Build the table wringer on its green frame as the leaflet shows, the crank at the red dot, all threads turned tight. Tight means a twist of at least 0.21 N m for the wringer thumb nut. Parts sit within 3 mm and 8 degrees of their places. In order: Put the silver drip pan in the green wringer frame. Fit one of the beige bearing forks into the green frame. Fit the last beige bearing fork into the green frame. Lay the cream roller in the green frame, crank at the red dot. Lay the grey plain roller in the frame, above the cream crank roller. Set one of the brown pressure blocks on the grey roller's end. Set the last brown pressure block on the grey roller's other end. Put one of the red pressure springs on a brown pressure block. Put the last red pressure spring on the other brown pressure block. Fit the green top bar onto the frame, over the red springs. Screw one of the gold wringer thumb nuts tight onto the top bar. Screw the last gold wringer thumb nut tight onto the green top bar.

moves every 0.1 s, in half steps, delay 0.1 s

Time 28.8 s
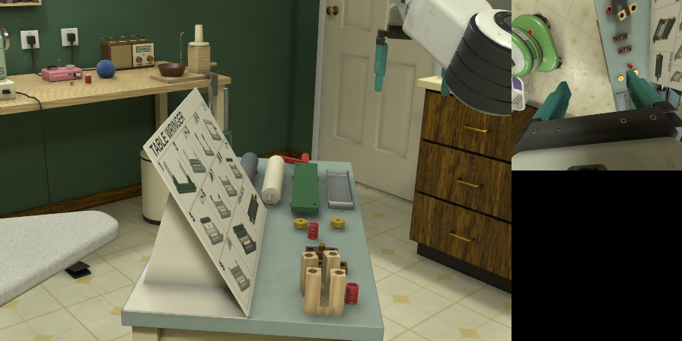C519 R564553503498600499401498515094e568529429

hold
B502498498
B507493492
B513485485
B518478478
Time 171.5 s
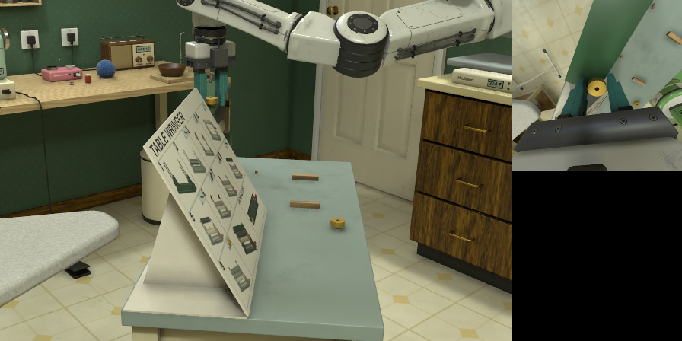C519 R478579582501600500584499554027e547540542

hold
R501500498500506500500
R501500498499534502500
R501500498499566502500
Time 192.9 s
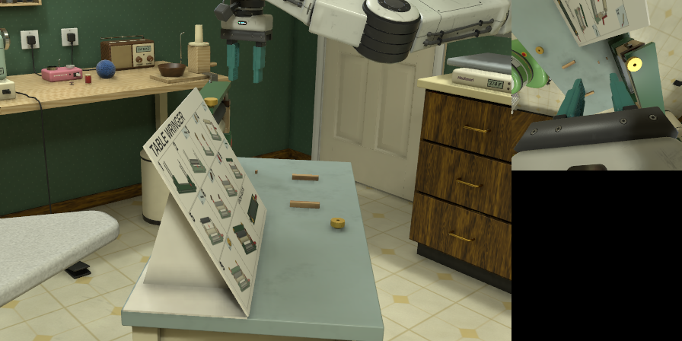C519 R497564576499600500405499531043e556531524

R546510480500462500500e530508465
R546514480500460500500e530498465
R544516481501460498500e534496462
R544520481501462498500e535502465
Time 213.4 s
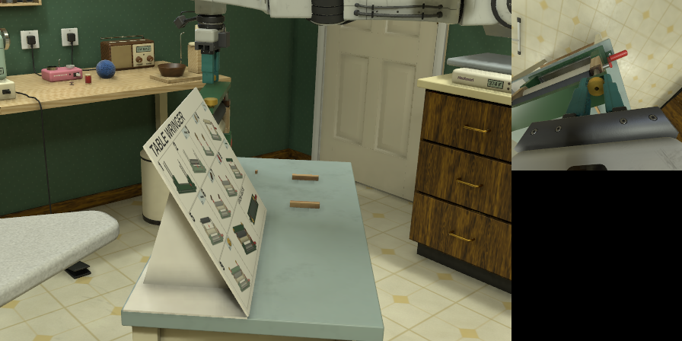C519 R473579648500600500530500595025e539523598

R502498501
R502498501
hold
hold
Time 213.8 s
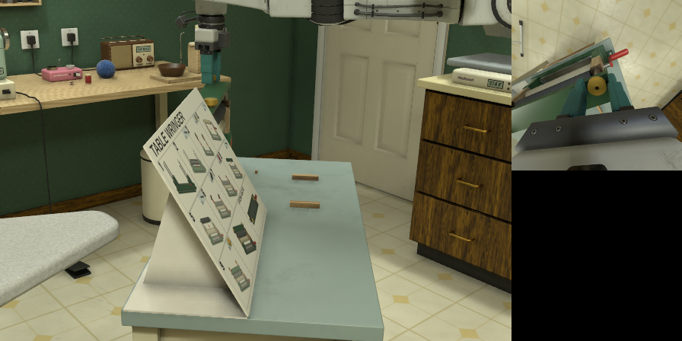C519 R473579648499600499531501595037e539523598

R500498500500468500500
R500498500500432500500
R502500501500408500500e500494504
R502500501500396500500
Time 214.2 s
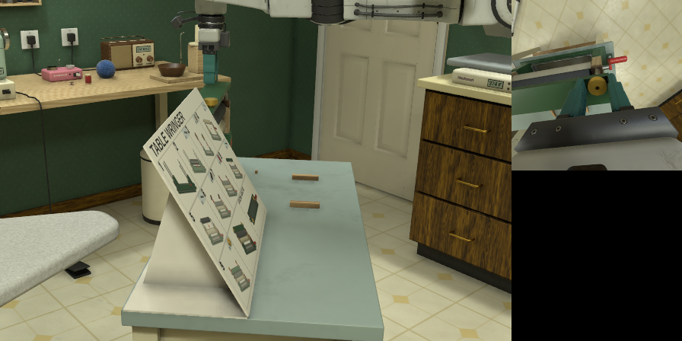C519 R473579648500600499499501600037e539523598

R500498500500390500500
R500500500500390500500
R500500500502390501500
R500498500502390501500
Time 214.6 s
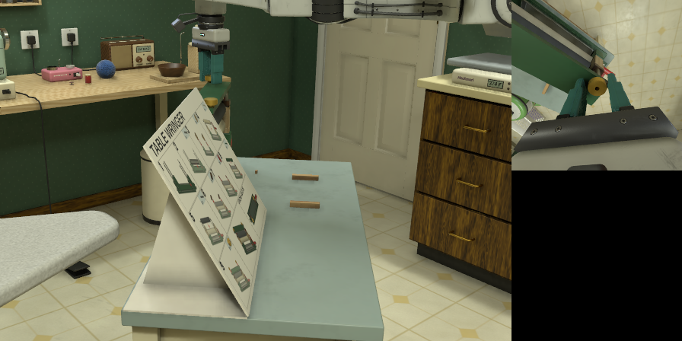C519 R473579648500600499427500569037e540522599

R498498499500390500500
R501500503500390500500
R500500500500388500500e499496502
R499498497500388500500
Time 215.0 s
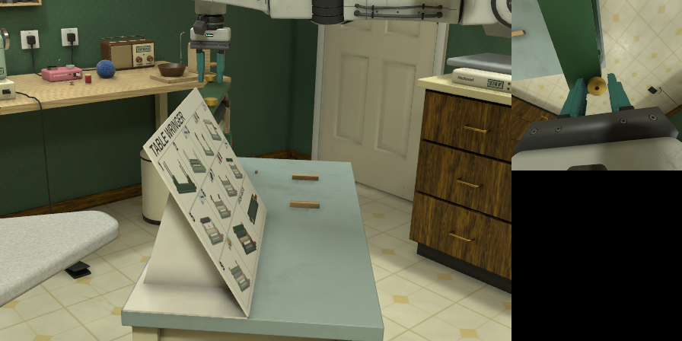C519 R473579648500600500400500494037e540523599

R498498499500390500500
R502500501500390500500
R501500498500390500500
R499498497500390500500
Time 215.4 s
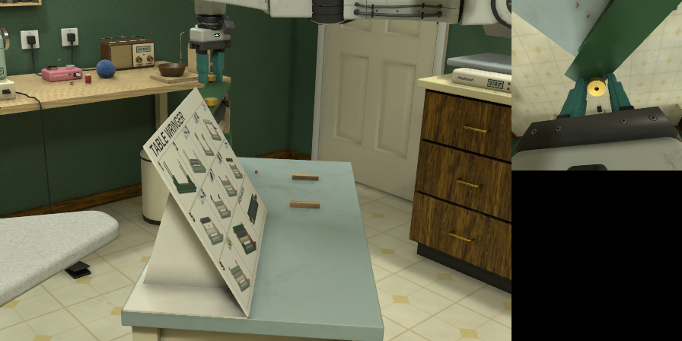C519 R473579648500600500444500417037e540523599

R500500500500390500500
R502500501500390500500e498494499
R501498498500390500500
R499496497499388502500
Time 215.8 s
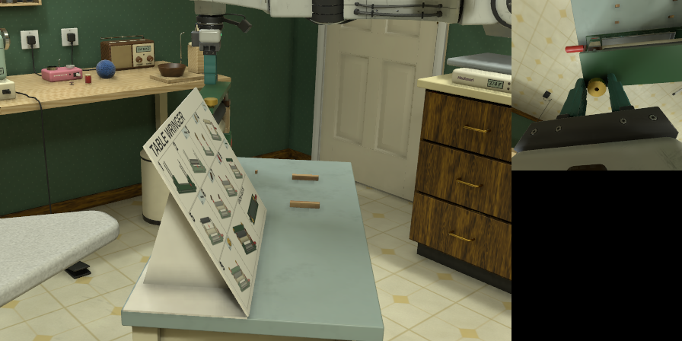C519 R473579648500600499512499401037e540523599

R500500500500388500500
R502500501502390501500
R501500498502390501500
R501498498500390500500
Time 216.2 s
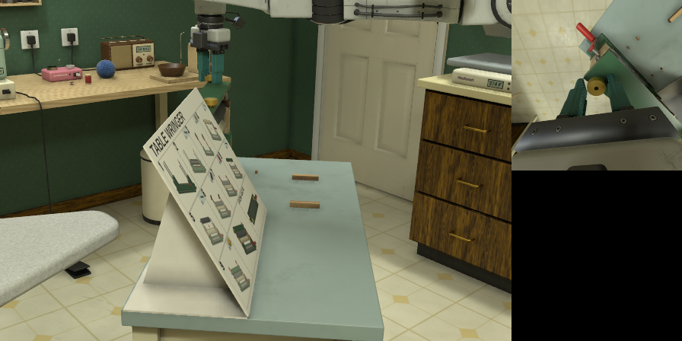C519 R473579648500600500581500441037e540523599

R503500499500390500500
R502500501500392500500
R501500498500402500500
R502498501500418500500e499494502
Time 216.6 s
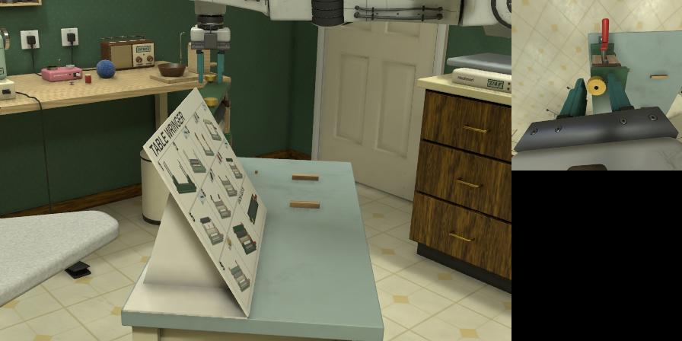C519 R473579647500600500599500517037e539524598

R500498500499450502500
hold
R500500500500498500500
R501500498500500500463
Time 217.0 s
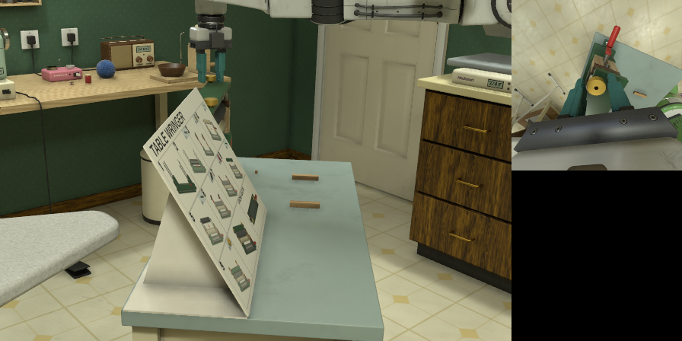C519 R473579648500600499589501545037e539523598

hold
hold
hold
hold
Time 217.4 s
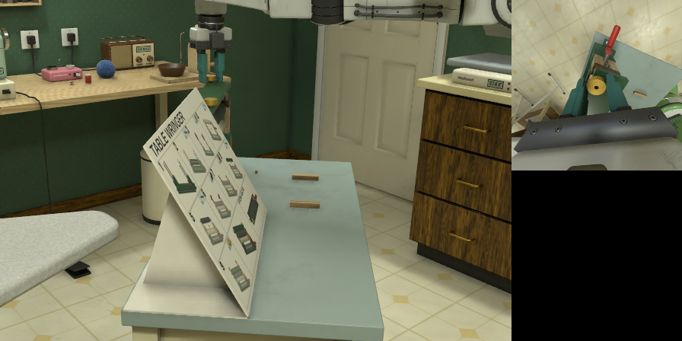C519 R473579648500600499589501545026e539523598

hold
R500500500500506500500
R500500500500534500500
R500500500500566500500
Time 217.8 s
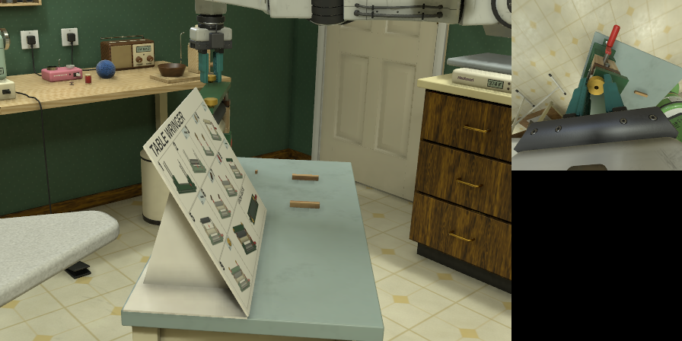C519 R473579648500600499591501541025e539523598

R500500500501590498500
R500500500501604498500
R502500501500608500500
R502500501498610499500
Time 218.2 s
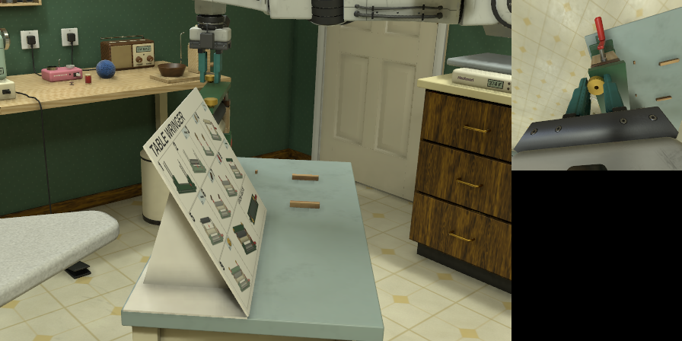C519 R473579647499600500597500475025e539523598

R502500501498610499500
R502500501498612499500
R503500499498612499500e500494504
R503500499498610499500
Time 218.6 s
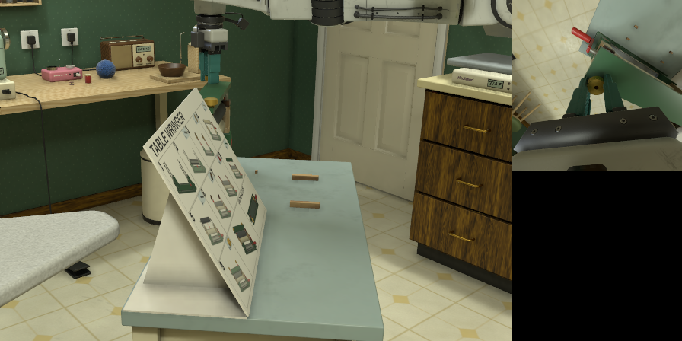C519 R473579648499600500539500408025e539523599

R503500499498610499500
R503500499498610499500
R504500498498610499500
R504500498498610499500
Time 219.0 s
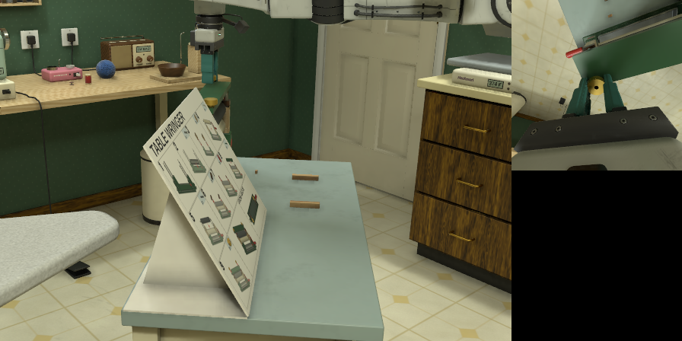C519 R473579648500600500469500405025e540523599

R504500498497612501500
R504500498497612501500
R504500498497610501500e498494499
R503500495497610501500
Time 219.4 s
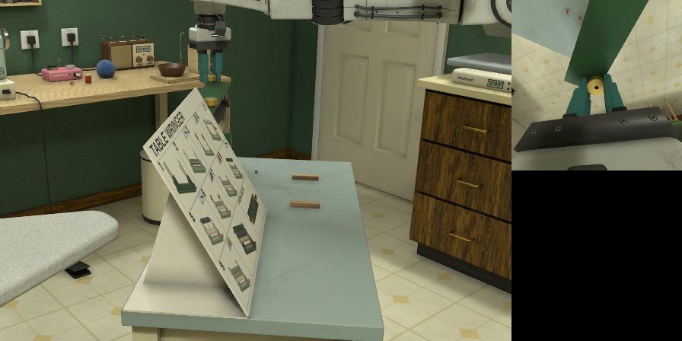C519 R473579649500600500409500458025e540523599

R503500495497610501500
R503500495497610501500
R502500497498610499500
R500500496498610499500
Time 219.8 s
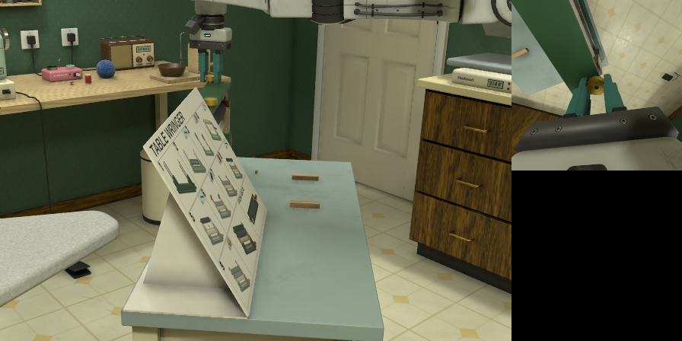C519 R473579649500600500407500537025e540523599

R500500496498610499500
R500500496498610499500
R500500496497610501500
R499500497499608502500
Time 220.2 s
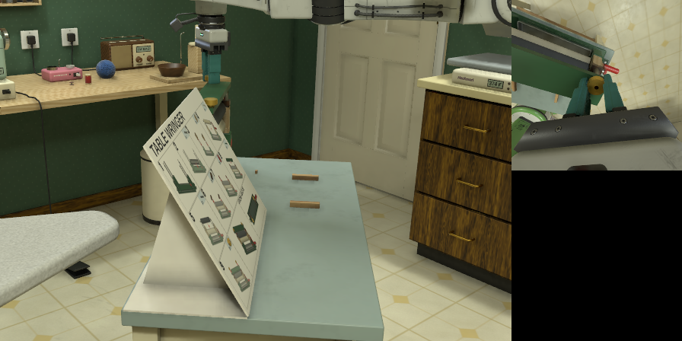C519 R474579648500600500473500596025e539523598

R499500497500598500500e497492501
R499500497498582499512
R498500499500550500500
hold
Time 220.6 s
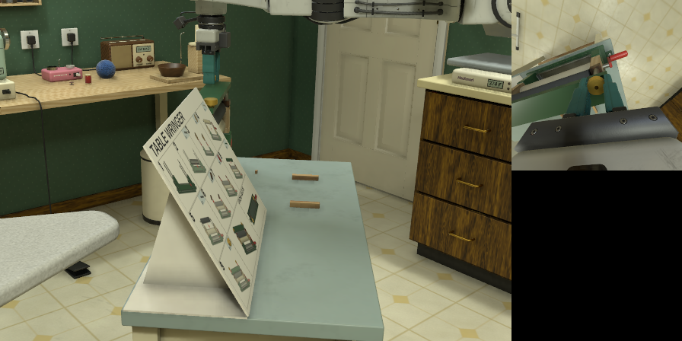C519 R474579648500600500528500596025e539522598

hold
hold
hold
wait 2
R501498498500466500500
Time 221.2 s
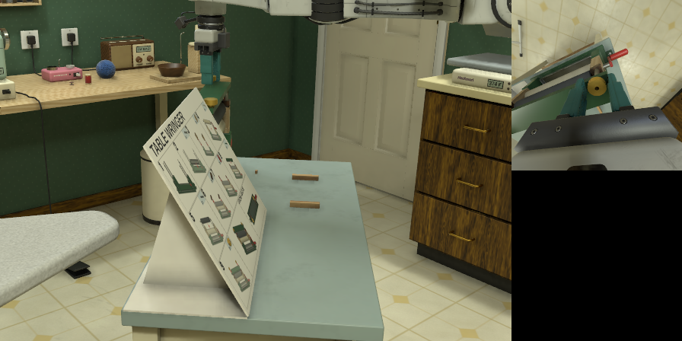C519 R473579648500600500531500595037e539522598

R500498500499432502500
R500498500500408500500
R502500501500396500500
R500500500500390500500
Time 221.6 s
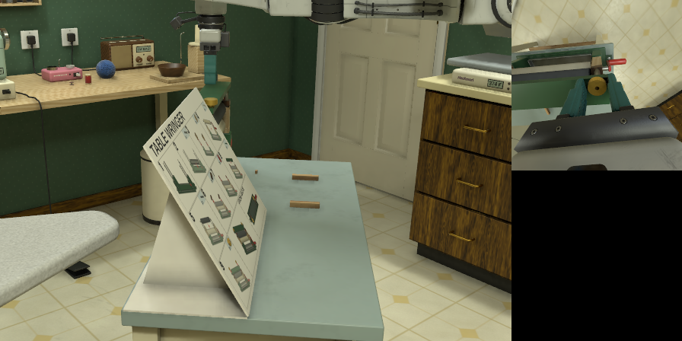C519 R473579648500600500490500599037e539523598

R501500503500390500500
R500500500500390500500
R500500500500390500500e499494502
R500498500500390500500
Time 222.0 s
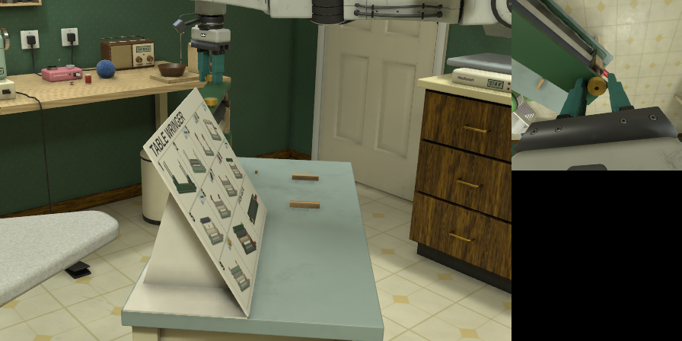C519 R473579648500600500421500561037e540523599

R500498500499390502500
R500498500500390500500
R499500497500390500500
R500500500500390500500
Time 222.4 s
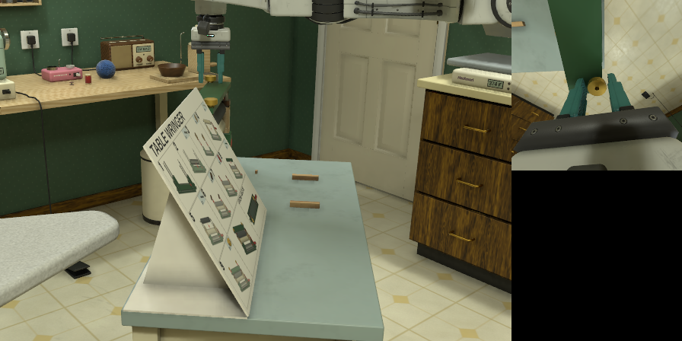C519 R473579648500600499401500484037e540522599

R500500500500388500500
R500498500502388501500
R499500497499390502500
R501498498500390500500e498496499
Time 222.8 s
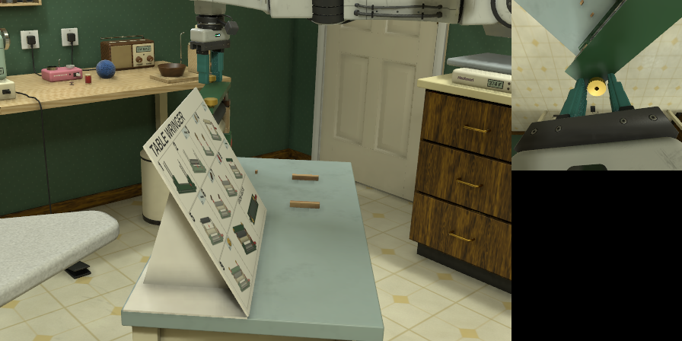C519 R473579648500600500444500417037e540523599

R502498501500390500500
R499498497500390500500
R500500500500390500500
R501500498502390501500
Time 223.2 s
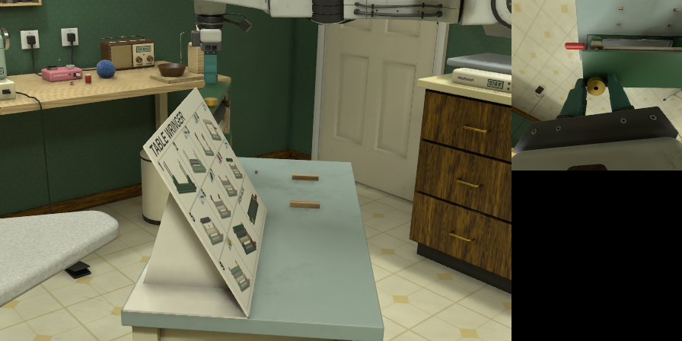C519 R473579648500600499522499402037e540523599

R503500499502390501500
R501500498500390500500
R502498501500390500500e499494502
R502498501500388500500
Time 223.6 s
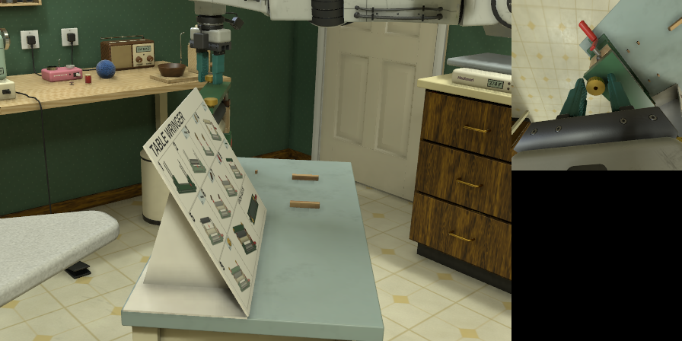C519 R473579648500600500591500458037e539523598

R501498498500390500500
R502500501500402500500
R500500500500418500500
R500498500500452500500
